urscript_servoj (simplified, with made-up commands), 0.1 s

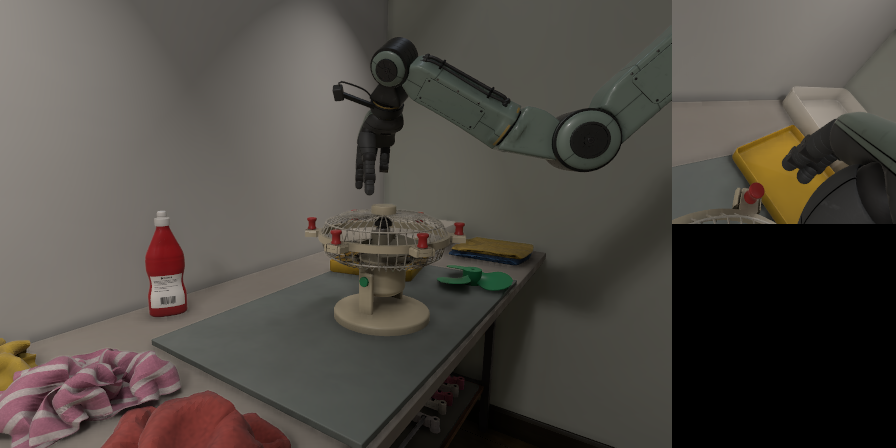R joints -5 37 83 -36 -104 64, 739 -54 277, 6 2 -100, 32 -95 0, 115, tips 20 -13 148, 30 125 149, 8 125 150, -13 48 79. Torso joints 712. Base. Camera 542 812 347, 29 -94 -17, -96 -29 0
servoj([-0.0868, 0.6494, 1.4516, -0.6285, -1.8128, 1.1104])
rq_move(0)
set_thumb([0.020, -0.013, 0.148])
set_index([0.030, 0.125, 0.149])
set_middle([0.008, 0.125, 0.150])
set_ring([-0.013, 0.048, 0.079])
set_torso([0.712])
set_base([0.000, 0.000, 0.0000])

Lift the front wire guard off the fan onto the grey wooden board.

servoj([-0.0955, 0.6212, 1.5023, -0.6220, -1.8012, 1.0561])
rq_move(3)
set_thumb([0.020, -0.010, 0.149])
set_index([0.030, 0.119, 0.150])
set_middle([0.008, 0.121, 0.150])
